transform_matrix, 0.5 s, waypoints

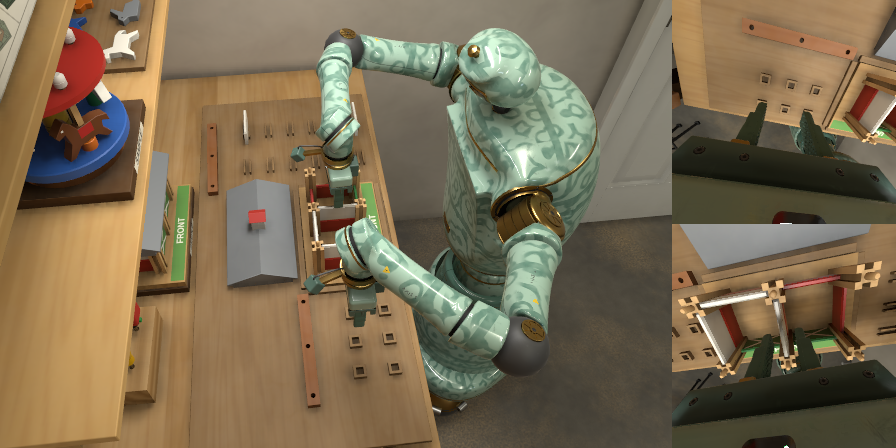R 444 19 157, 1 1 -100, 5 -100 -1, 30. L 442 338 205, 1 0 -100, -1 -100 0, 46. Base. Camera 540 874 1193, -7 -60 -80, -99 11 0
right matrix: 0.999 0.052 0.011 0.444 0.052 -0.999 0.011 0.019 0.012 -0.010 -1.000 0.157; gripper: 0.030
left matrix: 1.000 -0.006 0.007 0.442 -0.006 -1.000 0.003 0.338 0.007 -0.003 -1.000 0.205; gripper: 0.046
base: 0.000 0.000 0.000

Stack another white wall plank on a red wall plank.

right matrix: 0.911 0.411 0.010 0.428 0.411 -0.911 0.012 -0.044 0.014 -0.007 -1.000 0.192
